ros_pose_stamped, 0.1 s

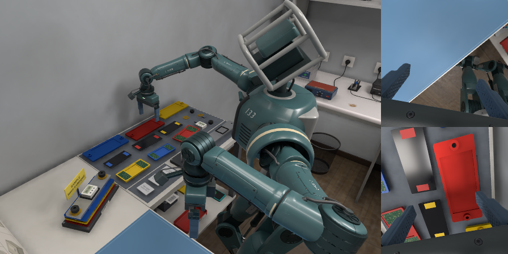R 550 -362 110, -1 0 -100, 82 -57 0, 100. L 273 370 260, 0 0 -100, 0 -100 0, 110. Base. Camera 254 886 849, 6 -84 -54, -100 -8 2
right_pose: {position: {x: 0.5499, y: -0.3623, z: 0.1097}, orientation: {x: 0.885, y: 0.466, z: -0.004, w: 0.000}}
right_gripper: {position: 0.0999}
left_pose: {position: {x: 0.2735, y: 0.3701, z: 0.2596}, orientation: {x: 1.000, y: 0.000, z: 0.000, w: 0.000}}
left_gripper: {position: 0.1100}
base: {forward: 0.0000, left: 0.0000, turn_left: 0.000}

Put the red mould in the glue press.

right_pose: {position: {x: 0.5677, y: -0.3887, z: 0.0937}, orientation: {x: 0.885, y: 0.466, z: -0.003, w: 0.001}}
right_gripper: {position: 0.1025}
